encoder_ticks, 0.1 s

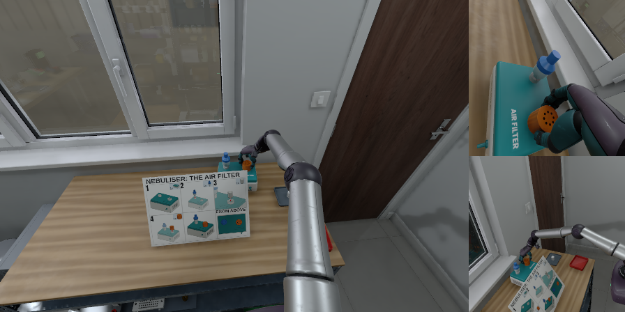R joints 15 79 26 30 8 54 -66, 797 -12 980, 0 0 -100, 68 74 0, 39, tips 15 20 124, 25 73 126, 6 74 125, -10 41 58, -21 40 53. Torso joints 797. Base. Camera 30 143 1693, 76 -9 -64, -11 -99 0
2223,2942,2342,2385,2142,2663,1303,39,15,20,124,25,73,126,6,74,125,-10,41,58,-21,40,53,797,0,0,2048

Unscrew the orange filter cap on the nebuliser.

2225,2948,2346,2374,2143,2674,1291,24,18,48,116,23,58,122,6,59,121,-10,41,57,-21,41,52,797,0,0,2048
